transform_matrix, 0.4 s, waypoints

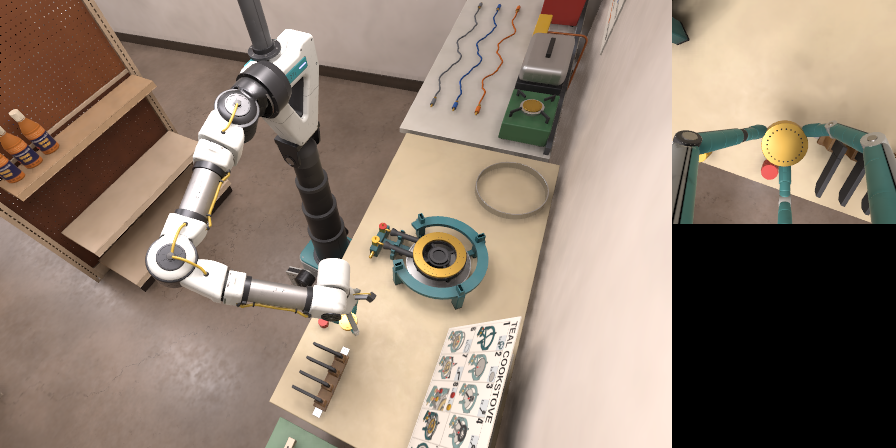R 394 -384 102, 1 0 -100, 0 -100 0, 49, tips 0 -30 198, 27 16 199, -27 17 199. Base. Camera 724 -667 1222, -41 41 -82, 83 54 -14
matrix: 1.000 0.001 0.006 0.394 0.001 -1.000 0.000 -0.384 0.006 0.000 -1.000 0.102; gripper: 0.049; thumb: 0.000 -0.030 0.198; index: 0.027 0.016 0.199; middle: -0.027 0.017 0.199
base: 0.000 0.000 0.000

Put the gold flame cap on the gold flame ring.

matrix: 1.000 0.001 0.001 0.425 0.001 -1.000 0.000 -0.305 0.001 0.000 -1.000 0.158; gripper: 0.034; thumb: 0.000 -0.001 0.189; index: -0.011 -0.006 0.183; middle: 0.011 -0.008 0.183
